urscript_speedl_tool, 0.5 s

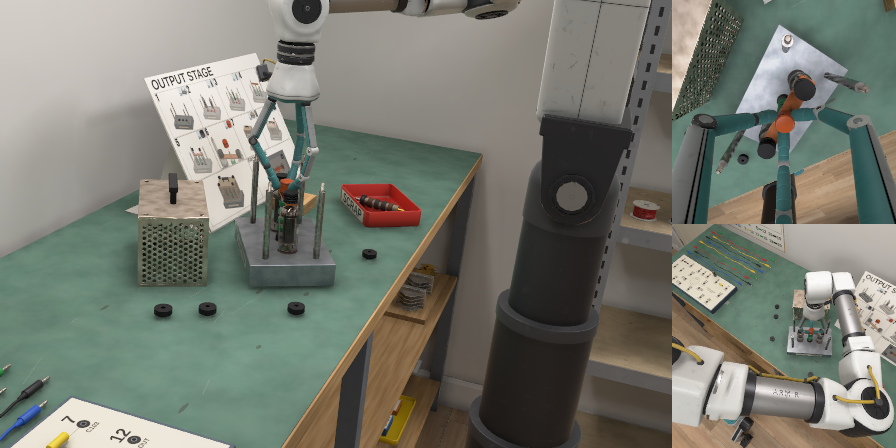R -44 417 1257, 0 100 0, 97 0 22, 18, tips 0 -15 198, 14 8 198, -13 7 199. Base. Camera 560, 3 36 93, 100 -9 0

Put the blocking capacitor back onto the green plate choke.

speedl(in_tool([0.001, -0.001, 0.002, 0.00, 0.00, -0.01]), a=5)
rq_move(251)
set_thumb([0.000, -0.010, 0.003])
set_index([0.018, 0.008, 0.007])
set_middle([-0.015, 0.010, 0.008])
set_base([0.000, 0.000, 0.000])
